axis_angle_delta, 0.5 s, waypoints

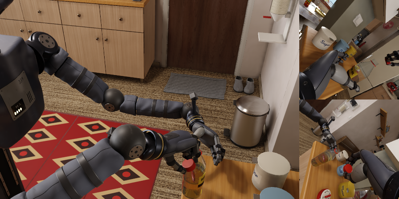R 669 -109 1146, 43 8 -90, 43 85 28, 24, tips 15 26 124, 24 65 125, 6 67 125, -10 43 56, -22 42 50. L 700 75 1011, -17 -98 -7, -98 17 0, 96, tips 15 12 123, 21 -106 124, 4 -102 126, -13 -98 123, -26 -94 107. Camera 703 -639 1714, -20 79 -58, 97 25 0

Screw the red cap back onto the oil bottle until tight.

right position: 0.0 0.9 0.0; rotation: -0.21 0.87 0.44 1.1; gripper: 0.9; thumb: -0.1 1.1 -0.3; index: -0.1 -0.6 -0.2; middle: 0.1 -0.4 -0.1; ring: 0.0 0.0 0.0; little: 0.0 0.0 0.0
left position: -0.2 -1.2 -0.1; gripper: 9.4; thumb: 0.0 -0.4 0.1; index: 0.0 0.4 0.1; middle: 0.0 0.1 0.0; ring: 0.1 -0.4 -0.2; little: -0.2 -0.7 -0.3
